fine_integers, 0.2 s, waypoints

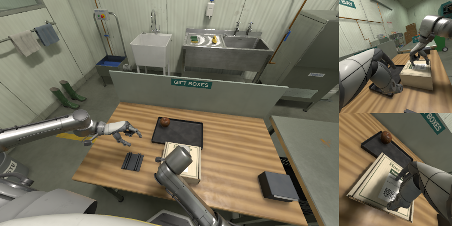R 412 36 110, -12 -7 -99, 99 -1 -12, 52, tips 11 3 134, 16 94 136, 7 47 80, -11 44 71. L 423 279 208, -2 -57 -82, -62 65 -43, 35, tips 13 -15 134, 16 -86 136, 7 -47 81, -11 -44 72. Camera 128 23 779, 66 16 -73, 24 -97 0
41214,3563,11018,-21972,-21877,2129,5153,1072,263,13408,1574,9367,13590,667,4706,7994,-1067,4379,7104,42284,27878,20777,9188,-26614,8168,3511,1278,-1535,13422,1607,-8630,13585,691,-4701,8050,-1073,-4381,7165

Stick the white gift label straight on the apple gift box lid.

40859,3438,10345,-22102,-21810,2034,5733,1087,278,13429,1674,10567,13490,669,4692,7931,-1066,4379,7116,42354,27883,20746,9192,-26614,8144,3492,1267,-1565,13419,1611,-8586,13539,692,-4702,8060,-1071,-4380,7173
